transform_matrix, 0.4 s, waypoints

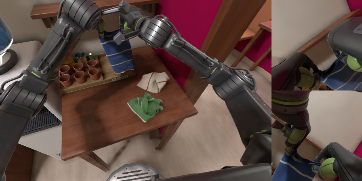R 617 -31 282, 63 25 -73, 70 22 68, 0, tips 16 40 124, 17 54 125, 7 45 63, -11 43 56, -22 42 51. L 605 55 271, 36 -4 -93, -93 -12 -35, 0, tips 15 -41 123, 17 -55 125, 6 -45 63, -10 -43 56, -22 -42 51. Base. Head -8 52. Camera 98 -11 535, 61 -9 -79, -14 -99 0
right matrix: -0.330 0.700 0.633 0.617 0.943 0.221 0.248 -0.031 0.034 0.679 -0.733 0.282; gripper: 0.000; thumb: 0.016 0.040 0.124; index: 0.017 0.054 0.125; middle: 0.007 0.045 0.063; ring: -0.011 0.043 0.056; little: -0.022 0.042 0.051
left matrix: 0.101 -0.929 0.356 0.605 -0.992 -0.123 -0.038 0.055 0.079 -0.349 -0.934 0.271; gripper: 0.000; thumb: 0.015 -0.041 0.123; index: 0.017 -0.055 0.125; middle: 0.006 -0.045 0.063; ring: -0.010 -0.043 0.056; little: -0.022 -0.042 0.051
base: 0.000 0.000 0.000
head: -0.140 0.908

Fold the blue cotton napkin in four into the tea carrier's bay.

right matrix: -0.341 0.696 0.632 0.629 0.939 0.228 0.256 -0.030 0.034 0.681 -0.732 0.253; thumb: 0.017 0.052 0.120; index: 0.019 0.042 0.120; middle: 0.007 0.045 0.062; ring: -0.011 0.044 0.055
left matrix: 0.106 -0.926 0.363 0.617 -0.991 -0.129 -0.041 0.057 0.085 -0.355 -0.931 0.242; thumb: 0.016 -0.052 0.120; index: 0.018 -0.044 0.120; ring: -0.010 -0.042 0.057
base: -0.001 0.000 0.000
head: -0.156 0.896
